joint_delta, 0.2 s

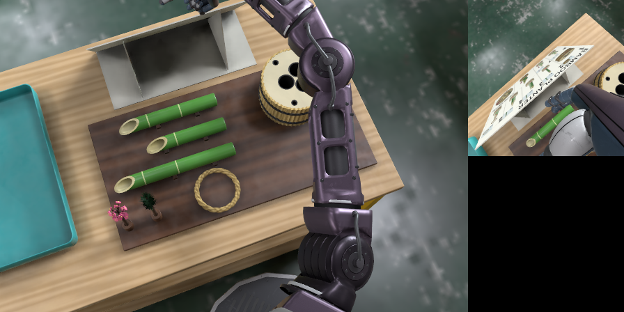R joints 120 63 -122 48 113 -74 106, 557 -512 422, 62 53 -57, -18 -62 -77, 81, tips 13 -11 103, 20 89 104, 5 90 105, -9 34 56, -18 33 50. Torso joints 729. Base. Camera 174 10 1354, 13 -28 -95, -89 -45 1

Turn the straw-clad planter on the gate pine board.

R494490500478502493502500t500500500i500500500m500500500r500500500l500500500 B500500500
